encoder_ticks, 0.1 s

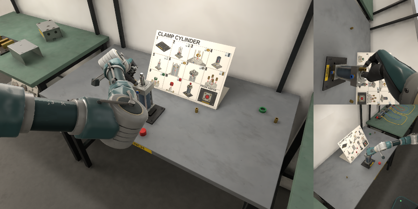R joints 50 29 -68 82 26 -48 -1, 662 -64 196, 40 -32 -86, 62 78 0, 1, tips 14 35 124, 17 58 125, 6 44 67, -10 40 59, -21 40 54. Torso joints 899. Base. Camera 56 -583 771, 61 42 -67, 52 -85 -6
2615,2376,1279,2984,2338,1506,2032,1,14,35,124,17,58,125,6,44,67,-10,40,59,-21,40,54,899,0,0,2048

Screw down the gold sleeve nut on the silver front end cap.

2582,2260,1341,2935,2119,1277,2288,0,17,46,121,18,47,122,6,44,65,-10,41,58,-21,40,53,899,0,0,2048
